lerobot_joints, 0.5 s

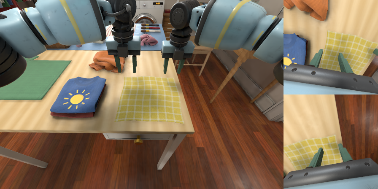R joints 136 16 -98 60 101 -91 44, 652 -127 865, 0 -1 -100, -1 -100 1, 50. L joints 136 12 -92 64 -80 95 -128, 620 67 893, -1 0 -100, -1 -100 0, 50. Torso joints 273. Base. Camera 233 1 1171, 67 1 -75, 2 -100 0
{"right_j1.pos": 135.5, "right_j2.pos": 15.9, "right_j3.pos": -97.6, "right_j4.pos": 60.0, "right_j5.pos": 100.7, "right_j6.pos": -91.3, "right_j7.pos": 44.0, "right_grip.pos": 45, "left_j1.pos": 136.0, "left_j2.pos": 12.0, "left_j3.pos": -91.7, "left_j4.pos": 64.4, "left_j5.pos": -80.3, "left_j6.pos": 95.3, "left_j7.pos": -128.1, "left_grip.pos": 46, "t1.pos": 273.0, "forward.pos": 0.0, "left.pos": 0.0, "turn_left.pos": 0.0}

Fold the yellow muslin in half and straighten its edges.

{"right_j1.pos": 132.8, "right_j2.pos": 14.4, "right_j3.pos": -97.9, "right_j4.pos": 56.9, "right_j5.pos": 99.0, "right_j6.pos": -89.3, "right_j7.pos": 42.4, "right_grip.pos": 34, "left_j1.pos": 131.1, "left_j2.pos": 6.4, "left_j3.pos": -93.5, "left_j4.pos": 50.0, "left_j5.pos": -83.6, "left_j6.pos": 91.6, "left_j7.pos": -137.1, "left_grip.pos": 33, "t1.pos": 273.0, "forward.pos": 0.0, "left.pos": 0.1, "turn_left.pos": 0.0}
